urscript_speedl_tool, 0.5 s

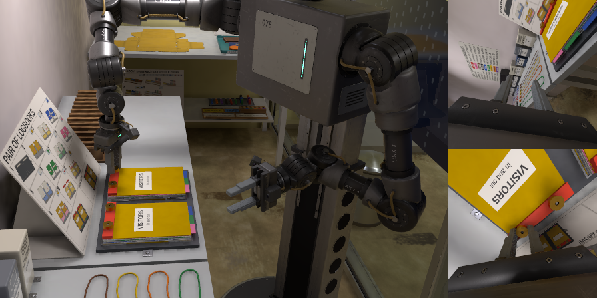R -282 712 1248, 0 100 0, -39 0 -92, 23. L 52 647 995, -82 10 -57, 8 100 5, 40. Base. Camera 1616, 2 46 89, 100 -5 0

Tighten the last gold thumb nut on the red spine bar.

speedl(in_tool([-0.001, 0.001, 0.000, 0.00, -0.01, 2.06]), a=5) # right
rq_move(228) # right
speedl(in_tool([0.000, 0.000, 0.000, 0.00, 0.00, 0.00]), a=5) # left
rq_move(163) # left
set_base([0.000, 0.000, 0.000])
